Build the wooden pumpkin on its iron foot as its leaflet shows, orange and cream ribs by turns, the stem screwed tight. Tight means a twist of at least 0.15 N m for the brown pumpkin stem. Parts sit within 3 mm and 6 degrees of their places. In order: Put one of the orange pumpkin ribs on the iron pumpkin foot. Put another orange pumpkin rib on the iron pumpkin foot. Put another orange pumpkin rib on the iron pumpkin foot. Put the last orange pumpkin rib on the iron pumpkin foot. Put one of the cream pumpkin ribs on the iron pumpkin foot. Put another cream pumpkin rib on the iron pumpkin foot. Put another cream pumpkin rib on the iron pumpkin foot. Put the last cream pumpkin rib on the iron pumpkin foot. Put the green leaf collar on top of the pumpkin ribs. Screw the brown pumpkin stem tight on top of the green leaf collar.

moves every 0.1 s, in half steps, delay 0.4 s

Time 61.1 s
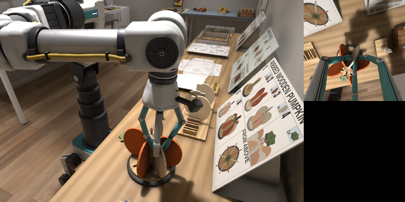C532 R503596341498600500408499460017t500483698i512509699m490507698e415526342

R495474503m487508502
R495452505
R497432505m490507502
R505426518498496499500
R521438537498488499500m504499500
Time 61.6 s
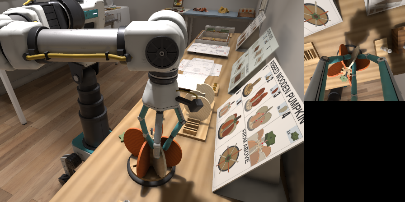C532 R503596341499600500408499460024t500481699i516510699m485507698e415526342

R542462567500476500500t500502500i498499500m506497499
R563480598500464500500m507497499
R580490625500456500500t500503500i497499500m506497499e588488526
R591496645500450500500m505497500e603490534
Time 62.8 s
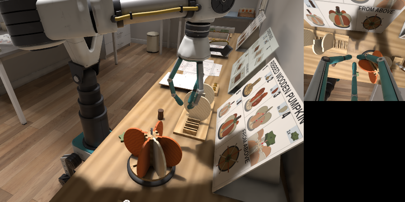C532 R525582376499600500434499425020t500484699i513508699m485509699e443519353

R517530529501488498500
R507522512
R501512504
R499506504
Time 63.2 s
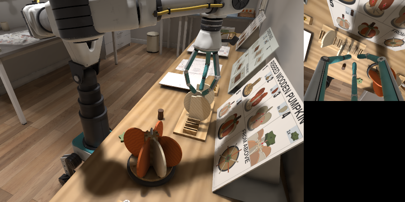C532 R540584400499600500459500409023t500482699i515509699m485509700e459519364

hold
hold
hold
R499500504
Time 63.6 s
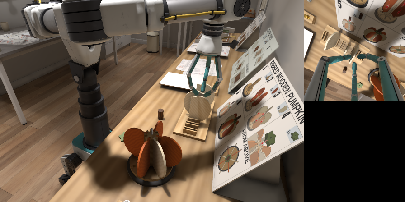C532 R543588404500600500464500407023t500482699i515509699m485509700e462521366

R499504504
R499514504
R499522504
R499528502
R499530502t500502500i498499500m503498500
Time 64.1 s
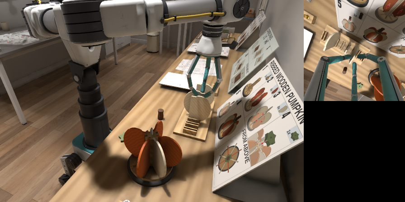C532 R543589404500600500464500407023t500482699i515509699m485509700e462521366

R498524501t500504500i496498500m504497500
R497518503m505497500
Rt500504500i496498500m505497500
Rt500504500i497498500m505498500
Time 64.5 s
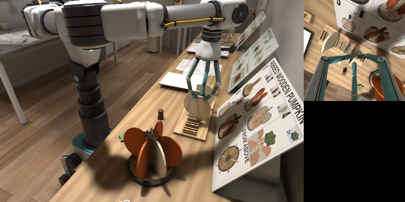C532 R543593404500600500464500407023t500482699i515509699m485509700e462523366

Rt500504501i497498501m505498500
R499498502t500499500i497498500m505497499
Rt500499500i496498500m500499500
Ri495497500
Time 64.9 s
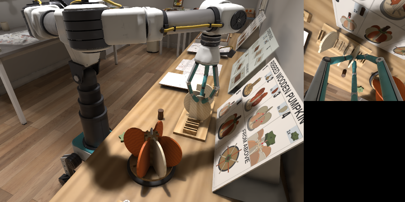C532 R542596404500600500464500407011t500487699i511506699m491505700e462525366

Ri496497500
R499496502t500502499i499499499m501499499
R499486502t500514495i486491493m516490493
R499472502t500525489i471483483m530482483
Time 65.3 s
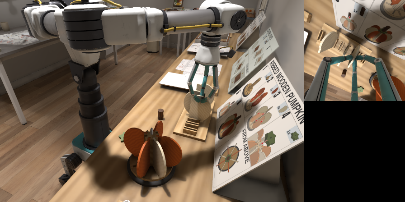C532 R543596404500600500464500407006t500487700i507504700m494504700e462525366

R499438504t500532485i462478476m539477476
R499402504m537478476
R499364504
R499344504t500529487
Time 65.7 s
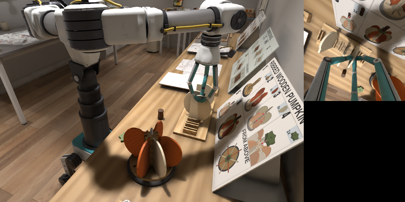C532 R543595403500600500464500407002t500489699i504503699m496503699e462525366

R496350501
R492370498498498499500
R479410478498488499500
R463444453500476500500
